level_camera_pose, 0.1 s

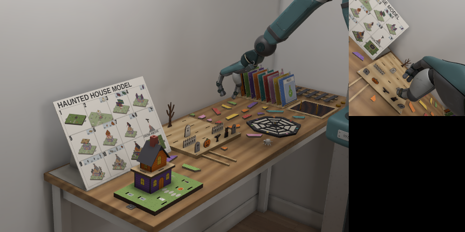R 218 597 1850, -3 100 6, -83 -6 56, 30, tips 16 24 124, 21 69 125, 4 70 126. Base. Camera 1620, 1 35 94, 100 -3 0
R555649712497600506417494556030t500500500i500500500m500500500 B500500500

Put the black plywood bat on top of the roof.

R553657714497600506418494557021t499504501i500495500m500494500
